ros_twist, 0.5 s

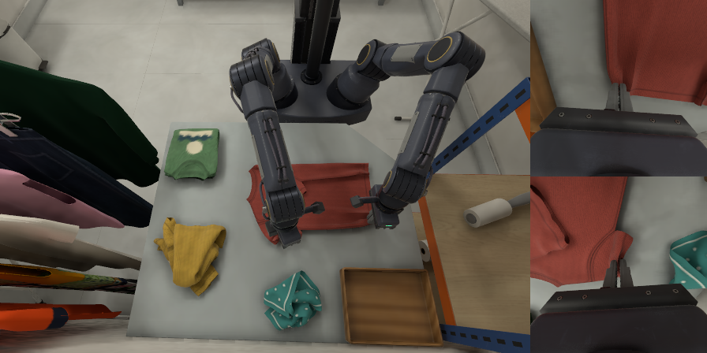R 649 -118 44, 5 2 -100, 92 38 6, 5. L 592 147 25, 6 0 -100, -100 -1 -6, 2. Base. Camera 830 -150 817, -42 -3 -91, -3 100 -2

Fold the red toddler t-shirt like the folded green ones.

right_twist: {linear: {x: -0.084, y: -0.001, z: 0.061}, angular: {x: 0.04, y: -0.16, z: -0.42}}
right_gripper: {position: 0.007}
left_twist: {linear: {x: -0.029, y: 0.000, z: 0.028}, angular: {x: 0.00, y: -0.17, z: 0.00}}
left_gripper: {position: 0.001}
cmd_vel: {linear: {x: 0.000, y: 0.000}, angular: {z: 0.000}}
